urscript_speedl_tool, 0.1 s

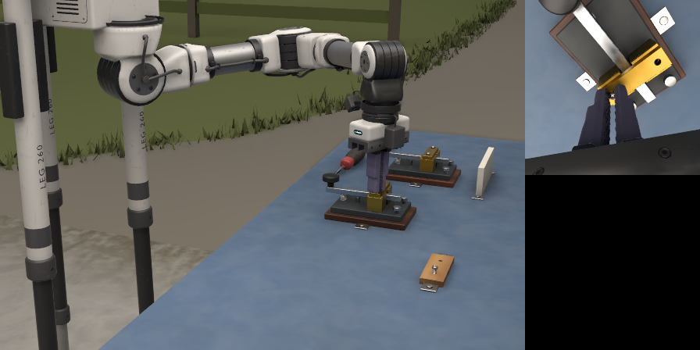R 206 452 1337, 0 100 0, 75 0 66, 7. Base. Camera 1375, 0 31 95, 100 0 0

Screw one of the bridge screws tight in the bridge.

speedl(in_tool([0.000, 0.000, 0.000, 0.00, 0.00, 0.00]), a=5)
rq_move(212)
set_base([0.000, 0.000, 0.00])
